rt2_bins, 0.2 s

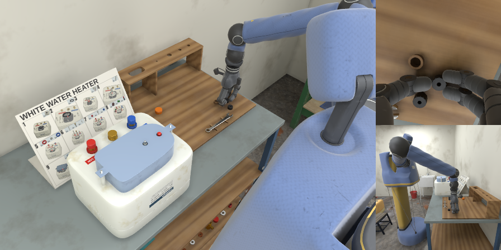R 702 -535 17, 0 1 -100, 24 -97 -1, 17, tips 0 -23 159, 15 16 160, -15 18 160. Base. Camera -84 528 1113, 50 -52 -70, -67 -74 7

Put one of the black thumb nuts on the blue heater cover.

0 128 128 128 128 128 128 235 128 131 127 128 127 127 128 124 127 128 128 128
